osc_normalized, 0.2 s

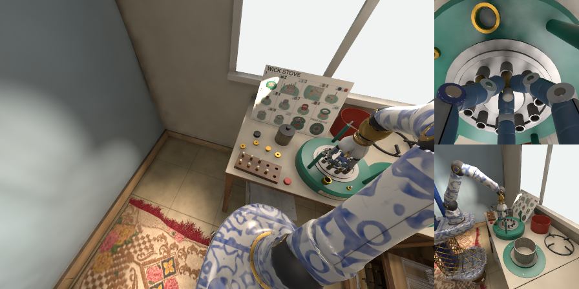R 469 -192 926, 0 -1 -100, 87 49 -1, 7, tips 0 -11 146, 11 6 146, -10 5 146. Base. Camera -4 173 1519, 55 18 -81, 32 -95 0

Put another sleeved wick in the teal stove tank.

[-0.001, 0.000, -0.027, 0.000, 0.000, 0.000, 1.00, 0.000, 0.000, 0.000, 0.000, 0.000, 0.000, 0.000, 0.000, 0.000, 0.000, 0.000, 0.000]
